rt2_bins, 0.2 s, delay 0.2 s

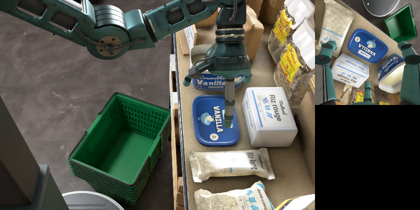R 108 -508 1081, 1 0 -100, 100 5 1, 148, tips 0 -89 150, 76 44 151, -76 44 151. Camera -433 -352 1684, 64 0 -76, -1 -100 -1

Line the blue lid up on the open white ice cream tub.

0 127 128 127 128 128 128 0 128 112 124 149 141 123 107 141 123
